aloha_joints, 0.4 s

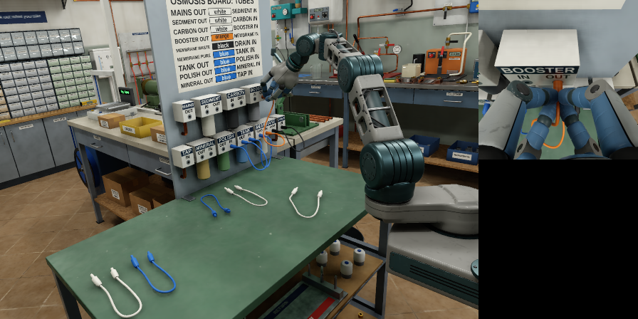R joints -39 76 34 48 -42 50 143, 754 -114 303, 72 0 -69, -49 -70 -51, 3, tips 0 -12 155, 12 0 155, 0 10 159, -11 0 159. Torso joints 579. Base. Camera -133 903 538, 69 -64 -34, -70 -71 -8
[-0.681, 1.318, 0.592, 0.833, -0.734, 0.878, 2.494, 0.02, 0.000, -0.012, 0.155, 0.012, 0.000, 0.155, 0.000, 0.010, 0.159, -0.011, 0.000, 0.159, 0.579, 0.000, 0.000, 0.000]

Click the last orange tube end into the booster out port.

[-0.715, 1.369, 0.572, 0.866, -0.740, 0.856, 2.482, 0.11, 0.000, -0.025, 0.157, 0.025, 0.000, 0.158, 0.000, 0.021, 0.158, -0.021, 0.000, 0.158, 0.579, 0.000, 0.000, 0.000]
